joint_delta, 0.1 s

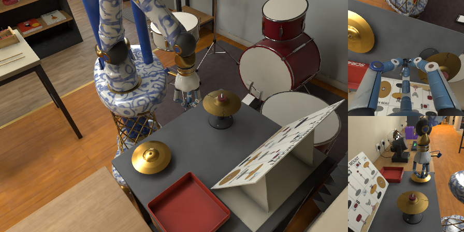R joints -36 11 -3 119 1 49 -61, 370 205 173, 0 1 -100, -6 100 1, 11, tips 0 -16 146, 11 6 146, -11 6 146. Torso joints 505. Base. Camera 1015 -16 824, -67 16 -72, 33 94 -9

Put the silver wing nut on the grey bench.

R526526492544501434466489t500508496i490494494m511493494
